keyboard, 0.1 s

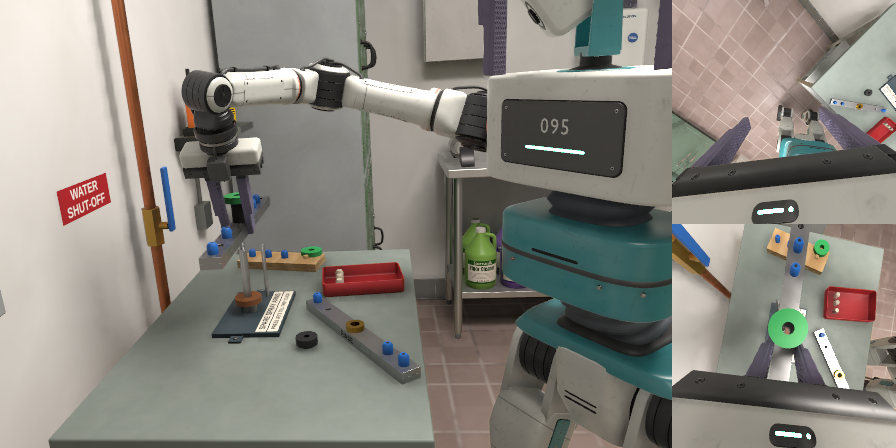R -196 266 971, 3 94 34, 100 -1 -5, 35. L 196 4 477, 0 100 1, -73 0 69, 128. Base. Camera 459, -2 27 96, 100 6 0

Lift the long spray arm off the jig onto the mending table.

R> d10 r12 s17 k1 q3 x34
